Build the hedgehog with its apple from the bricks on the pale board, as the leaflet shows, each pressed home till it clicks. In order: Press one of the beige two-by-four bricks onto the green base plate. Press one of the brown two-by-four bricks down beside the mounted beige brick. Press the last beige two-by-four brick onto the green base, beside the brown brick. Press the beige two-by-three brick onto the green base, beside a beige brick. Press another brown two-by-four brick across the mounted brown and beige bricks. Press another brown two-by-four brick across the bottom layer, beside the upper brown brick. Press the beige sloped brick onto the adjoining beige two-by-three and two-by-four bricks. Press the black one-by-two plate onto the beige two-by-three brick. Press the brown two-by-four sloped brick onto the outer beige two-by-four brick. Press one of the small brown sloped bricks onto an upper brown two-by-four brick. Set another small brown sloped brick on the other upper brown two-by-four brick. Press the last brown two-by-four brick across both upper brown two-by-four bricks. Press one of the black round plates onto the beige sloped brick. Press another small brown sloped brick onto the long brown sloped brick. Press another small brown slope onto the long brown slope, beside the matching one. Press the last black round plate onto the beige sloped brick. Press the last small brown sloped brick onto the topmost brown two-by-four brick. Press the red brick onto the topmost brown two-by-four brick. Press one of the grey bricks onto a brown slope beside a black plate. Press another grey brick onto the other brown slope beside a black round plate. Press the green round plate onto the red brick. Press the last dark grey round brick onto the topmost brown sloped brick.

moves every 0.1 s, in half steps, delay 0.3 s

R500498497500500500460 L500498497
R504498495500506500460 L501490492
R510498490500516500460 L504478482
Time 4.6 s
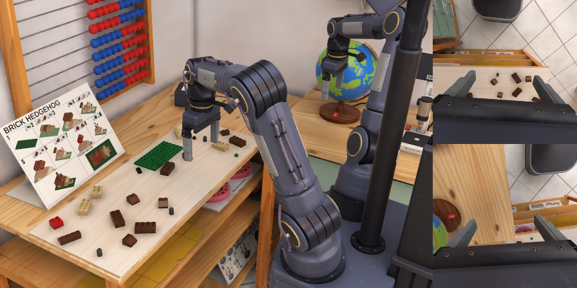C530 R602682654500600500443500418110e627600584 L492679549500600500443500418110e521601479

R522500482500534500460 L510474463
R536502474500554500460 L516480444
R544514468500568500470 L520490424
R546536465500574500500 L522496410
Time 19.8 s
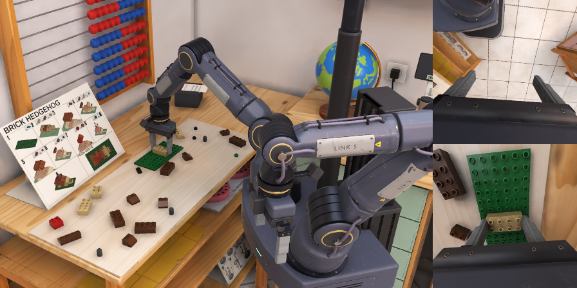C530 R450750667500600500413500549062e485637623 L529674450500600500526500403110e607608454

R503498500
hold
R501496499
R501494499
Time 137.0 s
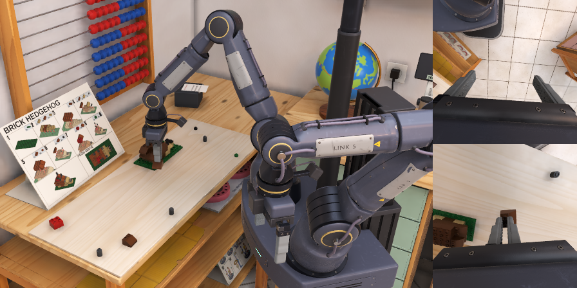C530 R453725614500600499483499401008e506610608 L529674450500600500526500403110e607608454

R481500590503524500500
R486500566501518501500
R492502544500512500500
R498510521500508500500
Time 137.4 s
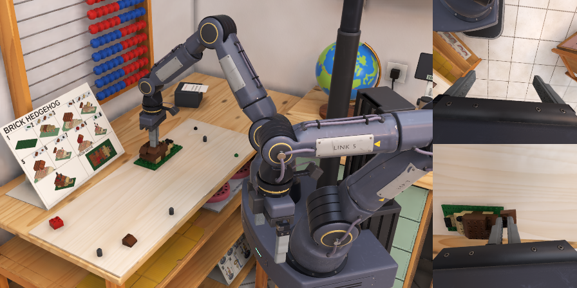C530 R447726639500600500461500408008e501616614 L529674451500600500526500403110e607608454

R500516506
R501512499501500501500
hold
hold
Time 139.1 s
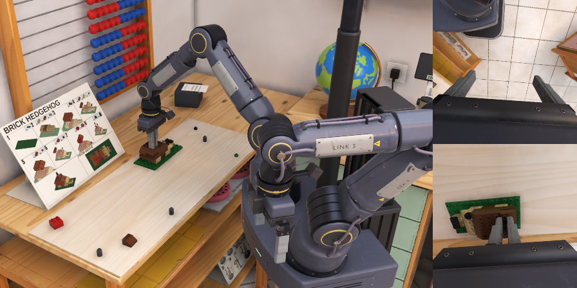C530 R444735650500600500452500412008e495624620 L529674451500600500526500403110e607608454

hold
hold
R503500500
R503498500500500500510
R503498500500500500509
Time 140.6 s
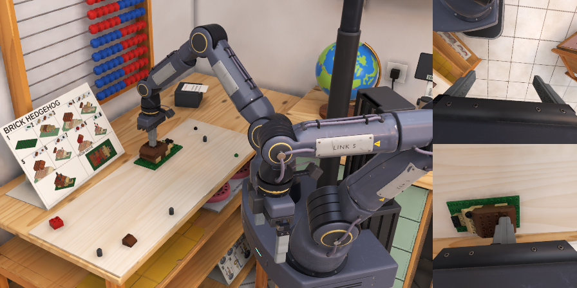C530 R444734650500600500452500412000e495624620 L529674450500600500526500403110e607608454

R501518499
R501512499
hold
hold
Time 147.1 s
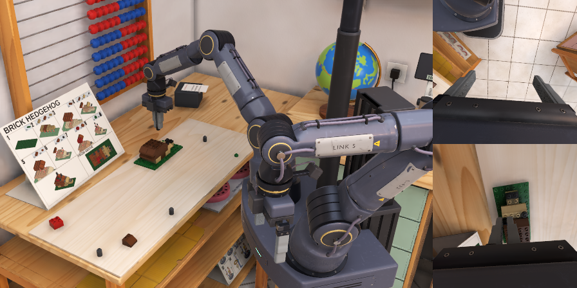C530 R446729675500600500586500448008e501633634 L529674451500600500526500403110e607608454

R503498500
hold
hold
hold
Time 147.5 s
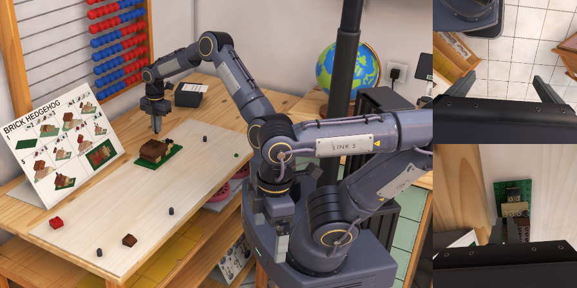C530 R445732674500600500588500452008e501634634 L529674451500600500526500403110e607608454

R503498500
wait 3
R501514499
R501528499
R503528500
R501518499
R500512494
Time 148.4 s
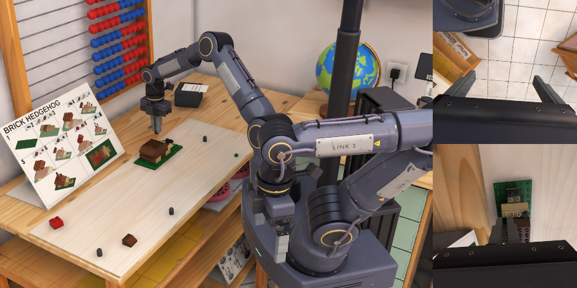C530 R446733674500600500588500452008e500634634 L529674451500600500526500403110e607608454

R499506493
R500504494
R500504497
R501504499
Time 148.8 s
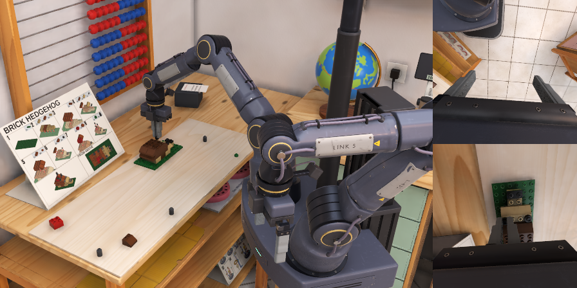C530 R446738674500600500587500452008e499637635 L529674451500600500526500403110e607608454

R501506499
R501510499
R501512499
R501510499
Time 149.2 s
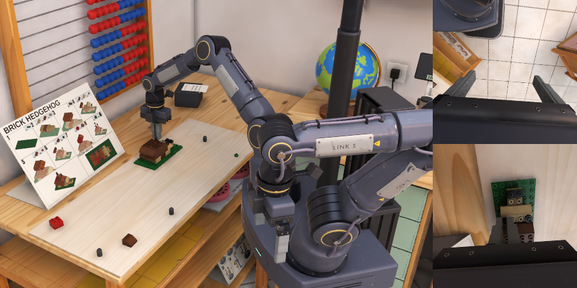C530 R445739673500600500588500452008e499637635 L529674451500600500526500403110e607608454

hold
hold
R501504499
R503498500500500500510
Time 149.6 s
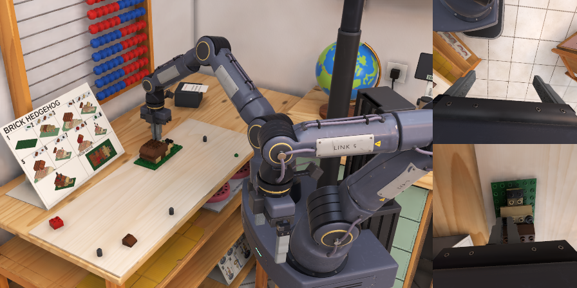C530 R445740673500600500588500452008e498638636 L529674450500600500526500403110e607608454

hold
hold
hold
R501494499
R501482499
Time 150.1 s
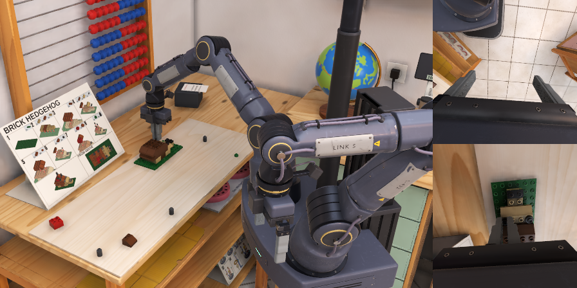C530 R445740673500600500588500452014e498638636 L529674451500600500526500403110e607608454

R502468496
R500464486500504500500
R499468473500508500529
R498480449500516500500
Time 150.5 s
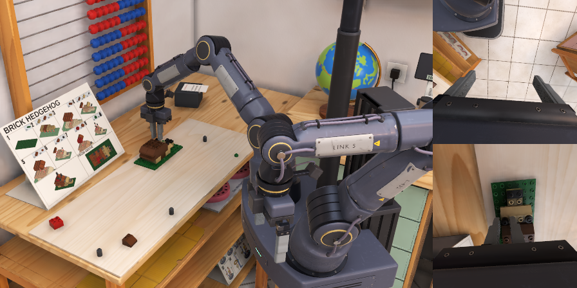C530 R445739673500600500588500452018e499637635 L529674451500600500526500403110e607608454

R498492425500526500500
R497498401500532500500
R494498384500538500500
R495498378500540500500
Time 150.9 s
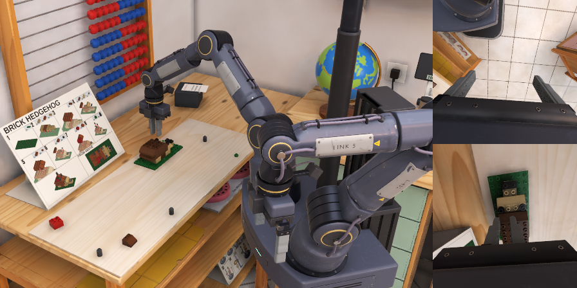C530 R445733667500600500584500446018e500631632 L529674451500600500526500403110e607608454

R493498374500542500500e493470455
R495498375500542500500
R495498375500540500500
R495498378500540500500
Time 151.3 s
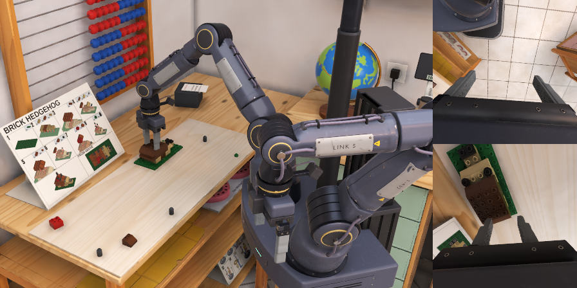C530 R444733644500600500567500425047e499623622 L529674451500600500526500403110e607608454

R495498378497542500500
R493498377497542500500
R495498378500540500500
R495500378500540500500
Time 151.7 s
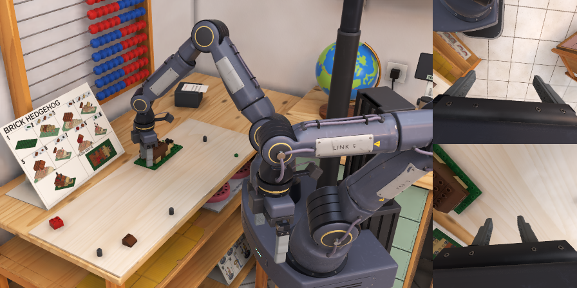C530 R442733617500600501541501409047e496618611 L529674450500600500526500403110e607608454

R495500375500542500500
R494498381500540500500
R496498380499540501500
R496498377499542501500
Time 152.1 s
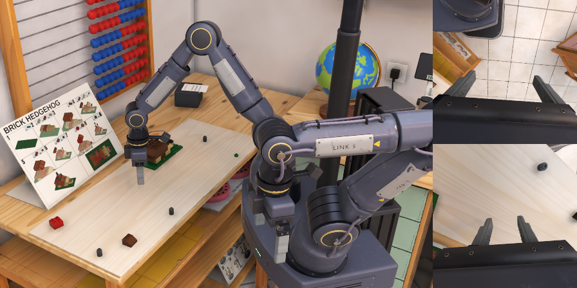C530 R440733590500600500511500401047e491615598 L529674450500600500526500403110e607608454

R494500381500540500500
R494502390499536499500
R495510402497532500500
R498528428499526501500
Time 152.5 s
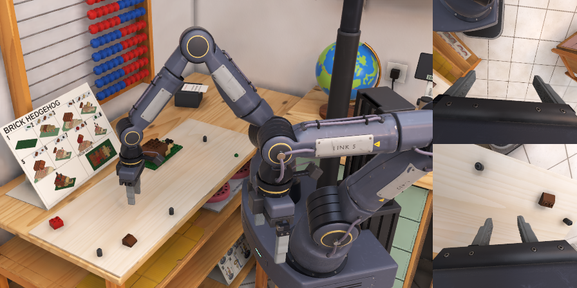C530 R439733563500600501480500402047e487615582 L529674450500600500526500403110e607608454

R498544452499516501500
R499542476499508501500
R502532493
R501516501500500500500
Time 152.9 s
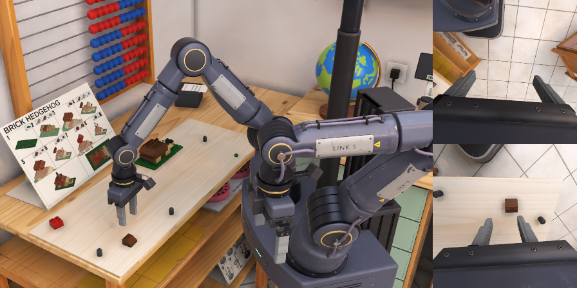C530 R438736542500600500457500410047e483619567 L529674450500600500526500403110e607608454

hold
hold
hold
hold
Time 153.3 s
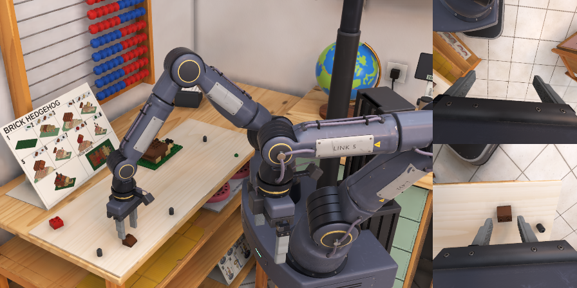C530 R438743539500600500454500411047e480623563 L529674450500600500526500403110e607608454

hold
R501500501
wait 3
R503512503
R503526503
R501532501
R501530501
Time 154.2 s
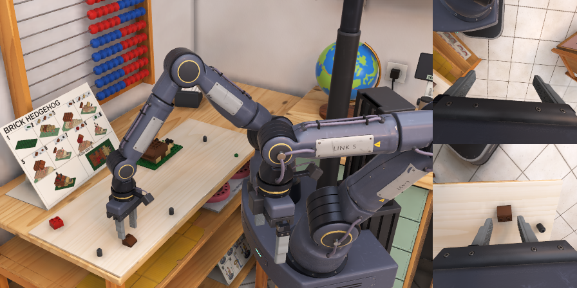C530 R437744539500600500454500411047e480623563 L529674450500600500526500403110e607608454

R501522501
R501512501499500501460
R501504501499500501460
R503500503500500500460
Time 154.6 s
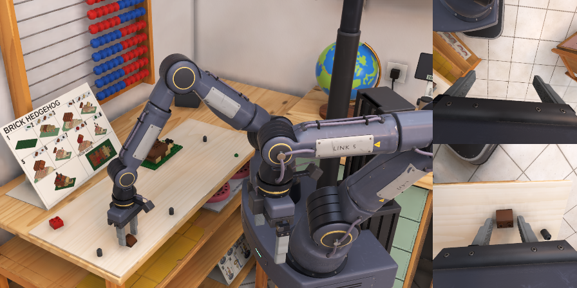C530 R438751539500600500454500411047e477627561 L529674450500600500526500403110e607608454

hold
R500498500500500500466
hold
R503496500
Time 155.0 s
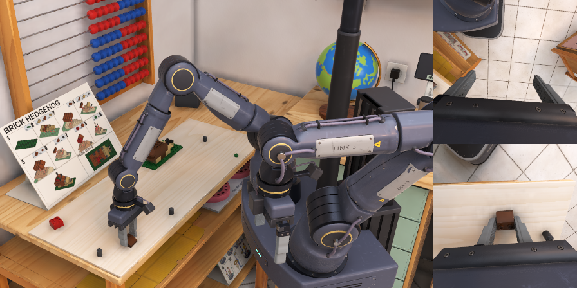C530 R438752540500600500454500411031e476628561 L529674450500600500526500403110e607608454

R503484500
R503466503
R501438513500496500500
R501418527500490500500
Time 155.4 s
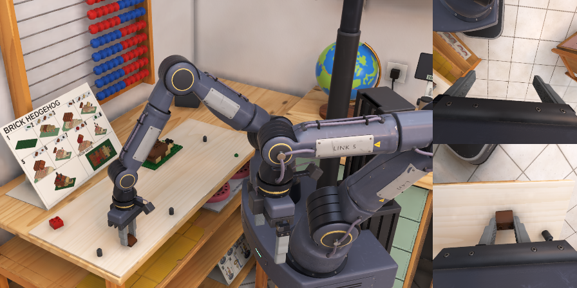C530 R438751539500600500454500411030e476628561 L529674450500600500526500403110e607608454

R502412551500482500500
R502424575501474499500
R503448599500464500500
R504476615500458500500
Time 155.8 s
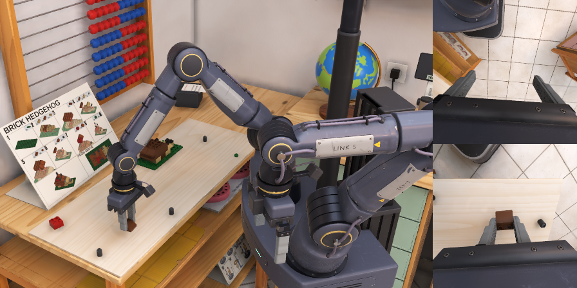C530 R438737543500600500459500409030e482620566 L529674450500600500526500403110e607608454

R503492619500456500500
R503498619501456499500
R504498620501456499500
R504498623500454500500
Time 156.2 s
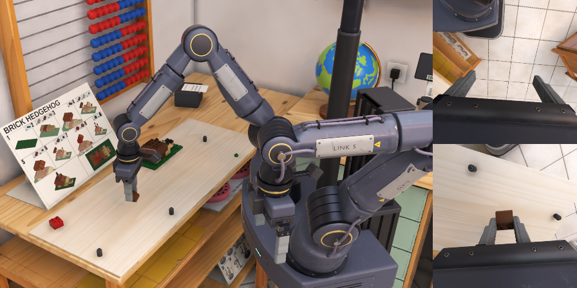C530 R438728565500600500486500401030e489613583 L529674450500600500526500403110e607608454

R504498620500454500500
R504500620501456501500
R503500619501456501500
R503498622501454501500
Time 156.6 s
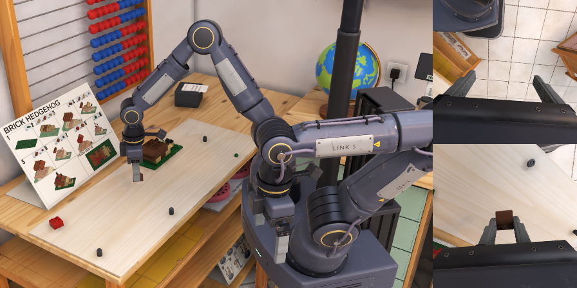C530 R438728592500600500520499402030e493614598 L529674450500600500526500403110e607608454

R505498622500454500500
R506498619500456500500
R504500620500456500500
R504500620501454501500
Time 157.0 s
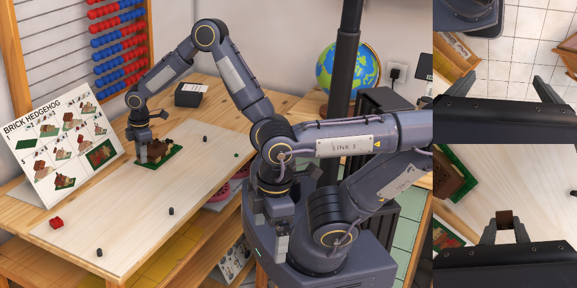C530 R439728618500600500551500414030e496616609 L529674450500600500526500403110e607608454

R504500609501458501500
R503498596503464500500
R501500571501472499500
R502502548500480500500
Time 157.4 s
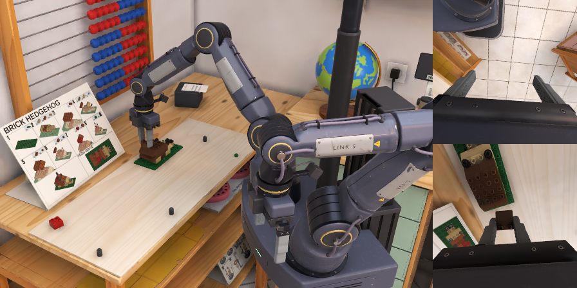C530 R440728645500600500577500436030e498622620 L529674451500600500526500403110e607608454

R504510524
R503516509501498501500
R500512500
hold
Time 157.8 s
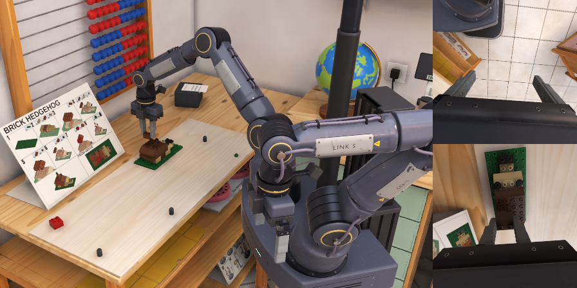C530 R440729659500600500587500451030e498628627 L529674451500600500526500403110e607608454

hold
hold
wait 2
R503498497
hold
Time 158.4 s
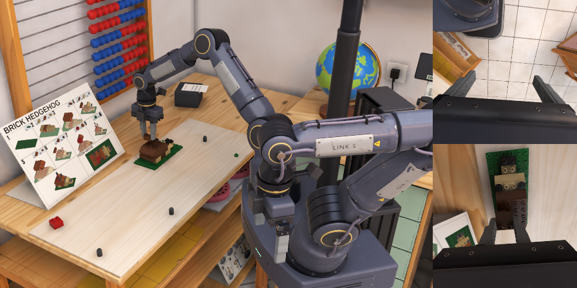C530 R440731659500600500587500451030e497629628 L529674451500600500526500403110e607608454

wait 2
R500506497
R500512497
R501514499500498500500
R503510500
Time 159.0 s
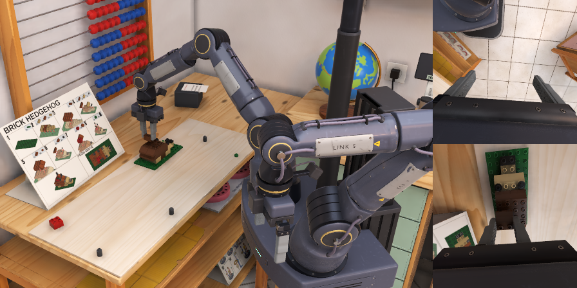C530 R440731659500600500587500451030e497629627 L529674451500600500526500403110e607608454

R501508499
R501506499
R501506499
R501506499
